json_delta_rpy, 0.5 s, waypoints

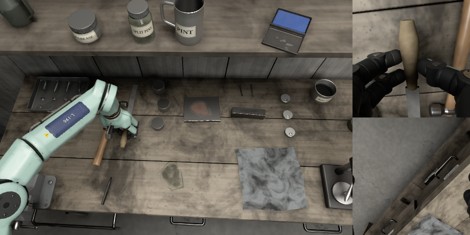R 577 69 288, 0 0 -100, 0 100 0, 152, tips 0 -92 177, 15 90 178, -15 90 178. L 627 650 103, 0 0 -100, -79 61 0, 15, tips 0 18 176, 15 -20 178, -15 -18 178. Camera 640 193 1022, 19 39 -90, 84 -53 -5

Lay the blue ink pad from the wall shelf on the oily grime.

{"right": {"position": {"x": -0.5, "y": 0.0, "z": 8.7}}, "left": {"position": {"x": 0.4, "y": 0.0, "z": 9.5}, "rotation": {"roll": 0.1, "pitch": 0.0, "yaw": 0.0}, "grip": 0.00, "thumb": {"thumb_x": 0.0, "thumb_y": -29.0, "thumb_z": -15.0}, "index": {"index_x": 0.0, "index_y": 24.7, "index_z": -10.7}, "middle": {"middle_x": 0.0, "middle_y": 22.9, "middle_z": -9.9}}}
